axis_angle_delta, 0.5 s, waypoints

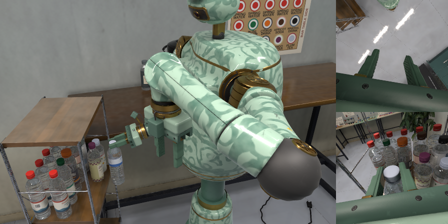R 381 -202 1168, 97 -1 -25, -1 -100 1, 30. L 252 288 1429, -1 1 -100, -47 88 1, 50. Base. Camera 379 815 1839, -21 -86 -47, -97 25 -3

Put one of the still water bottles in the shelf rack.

right position: 5.1 10.9 -3.3; rotation: 0.03 -0.03 1.00 5.5; gripper: 2.0
left position: 0.0 0.0 0.0; rotation: -1.00 0.02 -0.02 0.1
base: 0.0 0.0 0.0
